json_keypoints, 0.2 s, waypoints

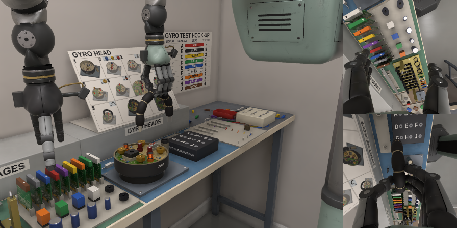R 473 -21 243, 0 -1 -100, -100 4 0, 20, tips 0 -20 144, 23 18 146, 0 18 147, -23 18 146. L 434 371 182, 0 -2 -100, -88 48 -1, 126, tips 0 75 145, 23 -73 147, 0 -74 147, -23 -74 147. Base. Camera -135 651 427, 60 -75 -28, -78 -63 0
{"right": {"points": [472.5, -19.8, 363.4, 492.9, -21.4, 243.4, 452.7, -19.9, 243.3], "thumb": [0.0, -19.9, 144.0], "index": [23.0, 17.6, 146.4], "middle": [0.0, 17.9, 146.6], "ring": [-23.0, 17.7, 146.3]}, "left": {"points": [434.1, 372.6, 301.8, 369.8, 405.8, 181.4, 497.8, 335.3, 182.2], "thumb": [0.0, 75.3, 145.1], "index": [23.0, -73.3, 147.0], "middle": [0.0, -74.1, 146.7], "ring": [-23.0, -74.1, 146.6]}, "base": [0.0, 0.0, 0.000]}

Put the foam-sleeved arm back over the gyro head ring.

{"right": {"points": [447.4, 26.6, 363.6, 460.1, 25.6, 243.6, 434.9, 26.6, 243.6], "thumb": [0.0, 9.3, 129.0], "index": [23.0, 1.6, 140.5], "middle": [0.0, 0.9, 140.5], "ring": [-23.0, 1.6, 140.4]}, "left": {"points": [433.6, 372.3, 302.1, 369.4, 405.6, 181.6, 497.4, 335.1, 182.6], "thumb": [0.0, 75.3, 145.6], "index": [23.0, -73.4, 146.8], "middle": [0.0, -73.7, 146.5], "ring": [-23.0, -73.3, 146.6]}, "base": [0.1, 0.1, 0.000]}
